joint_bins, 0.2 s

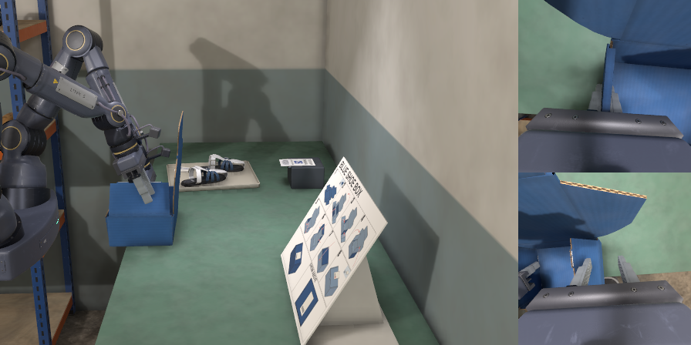R joints -21 18 -1 114 -41 40 47, 461 -128 950, 38 0 -93, 0 -100 0, 49. L joints -16 36 -1 119 -70 25 76, 458 118 824, 35 0 -94, 0 -100 0, 9. Torso joints 460. Base. Camera 641 -1709 1517, 6 95 -31, 100 -6 0

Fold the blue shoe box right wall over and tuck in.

122 139 125 130 119 120 144 115 128 128 128 128 128 128 128 0 128 128 128 128
